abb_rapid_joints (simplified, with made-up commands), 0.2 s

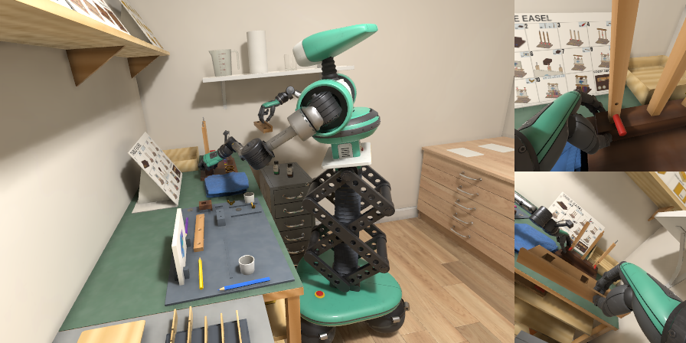R joints -10 58 36 122 86 -65 -16, 456 -347 1000, 27 17 -95, 83 46 32, 2, tips 15 39 123, 22 56 125, 8 57 125, -9 40 59, -20 38 54. L joints 64 13 -73 71 5 -60 116, 677 -28 821, 41 -43 -80, -81 -57 -11, 39, tips 15 -20 124, 24 -73 126, 7 -74 125, -10 -43 55, -22 -42 51. Torso joints 232. Base. Camera -81 1274 1315, 33 -88 -34, -94 -32 -8
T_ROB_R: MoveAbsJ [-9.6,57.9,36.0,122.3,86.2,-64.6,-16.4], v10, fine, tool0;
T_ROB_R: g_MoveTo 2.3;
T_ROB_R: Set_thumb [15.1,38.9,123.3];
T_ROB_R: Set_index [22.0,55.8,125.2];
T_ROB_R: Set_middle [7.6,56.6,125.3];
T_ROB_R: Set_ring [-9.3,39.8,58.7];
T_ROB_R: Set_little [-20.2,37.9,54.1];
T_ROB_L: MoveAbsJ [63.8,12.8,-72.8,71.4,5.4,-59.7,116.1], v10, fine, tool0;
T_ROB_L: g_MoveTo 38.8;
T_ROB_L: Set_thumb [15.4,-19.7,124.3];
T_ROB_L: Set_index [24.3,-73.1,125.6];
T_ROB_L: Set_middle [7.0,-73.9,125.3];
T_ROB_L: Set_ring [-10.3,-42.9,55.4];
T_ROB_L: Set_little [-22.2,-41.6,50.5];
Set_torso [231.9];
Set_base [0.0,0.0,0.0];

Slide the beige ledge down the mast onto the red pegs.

T_ROB_R: MoveAbsJ [-9.6,57.9,36.2,122.4,86.3,-64.6,-16.4], v10, fine, tool0;
T_ROB_R: g_MoveTo 0.0;
T_ROB_R: Set_thumb [18.5,65.7,110.4];
T_ROB_R: Set_index [20.1,40.6,118.4];
T_ROB_R: Set_middle [6.2,46.8,120.9];
T_ROB_R: Set_ring [-9.5,40.1,58.3];
T_ROB_R: Set_little [-20.0,38.6,54.6];
T_ROB_L: MoveAbsJ [63.8,12.9,-72.8,71.6,5.4,-59.8,116.1], v10, fine, tool0;
T_ROB_L: g_MoveTo 41.9;
T_ROB_L: Set_thumb [15.4,-17.8,124.4];
T_ROB_L: Set_index [24.0,-75.2,125.5];
T_ROB_L: Set_middle [6.7,-75.9,125.5];
T_ROB_L: Set_ring [-10.6,-42.4,55.9];
T_ROB_L: Set_little [-21.9,-41.6,50.4];
Set_base [0.0,-0.1,0.0];
